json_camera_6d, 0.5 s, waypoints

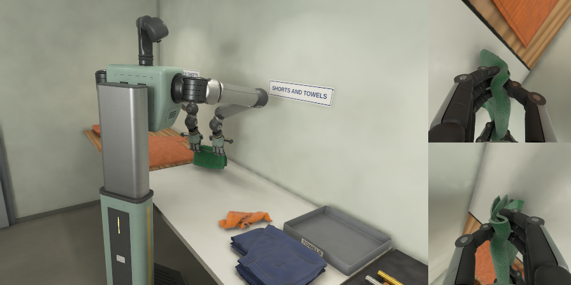R 44 60 1770, 15 70 70, -32 70 -64, 8, tips 0 -11 144, 23 8 145, 0 15 147, -23 8 146. L -106 39 1811, 13 69 71, 33 -71 63, 8, tips 0 12 144, 23 -9 145, 0 -14 146, -23 -9 145. Base. Camera 722, 5 -95 -30
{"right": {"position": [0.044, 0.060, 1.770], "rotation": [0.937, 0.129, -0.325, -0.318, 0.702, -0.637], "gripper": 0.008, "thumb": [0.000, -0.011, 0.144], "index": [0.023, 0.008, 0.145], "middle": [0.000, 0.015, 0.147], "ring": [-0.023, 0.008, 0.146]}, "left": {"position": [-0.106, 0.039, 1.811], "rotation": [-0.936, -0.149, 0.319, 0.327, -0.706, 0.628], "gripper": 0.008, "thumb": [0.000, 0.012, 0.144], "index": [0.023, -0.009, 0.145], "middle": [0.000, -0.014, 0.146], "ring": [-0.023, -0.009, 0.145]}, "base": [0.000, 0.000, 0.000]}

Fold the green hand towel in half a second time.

{"right": {"position": [0.037, 0.073, 1.755], "rotation": [0.940, 0.133, -0.315, -0.312, 0.713, -0.628], "gripper": 0.000, "thumb": [0.000, 0.001, 0.139], "index": [0.023, 0.006, 0.144], "middle": [0.000, 0.005, 0.144], "ring": [-0.023, 0.005, 0.144]}, "left": {"position": [-0.112, 0.052, 1.795], "rotation": [-0.933, -0.151, 0.327, 0.331, -0.720, 0.611], "gripper": 0.000, "thumb": [0.000, 0.002, 0.139], "index": [0.023, -0.006, 0.144], "middle": [0.000, -0.006, 0.144], "ring": [-0.023, -0.006, 0.144]}, "base": [0.000, 0.000, 0.000]}
